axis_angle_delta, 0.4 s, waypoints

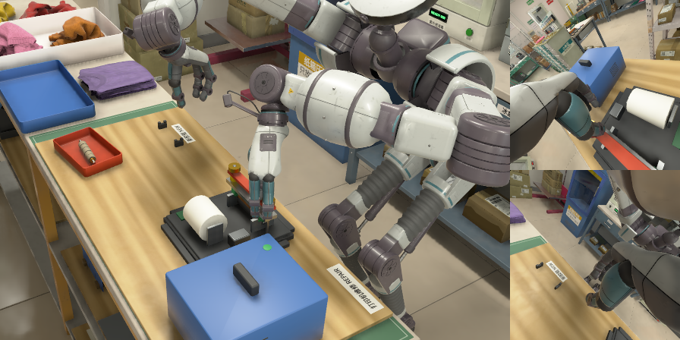R 665 -162 1055, -1 0 -100, -95 -31 1, 41, tips 22 27 153, 30 88 155, 6 89 154. L 699 224 988, 0 0 -100, -54 -84 0, 41, tips 24 -27 153, 30 -88 155, 6 -88 154. Base. Camera 1302 1101 1815, -46 -68 -57, -84 54 3

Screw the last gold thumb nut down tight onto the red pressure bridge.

right position: -0.1 0.0 0.1; rotation: -0.11 -0.99 -0.11 0.1; gripper: 4.0; thumb: 0.0 0.0 0.0; index: 0.0 0.1 0.0; middle: 0.0 0.0 0.0
left position: -2.7 -0.9 0.0; rotation: -0.91 -0.18 -0.38 0.1; gripper: 4.0; thumb: -0.2 0.0 0.0; index: 0.0 0.1 0.0; middle: 0.0 0.0 0.0
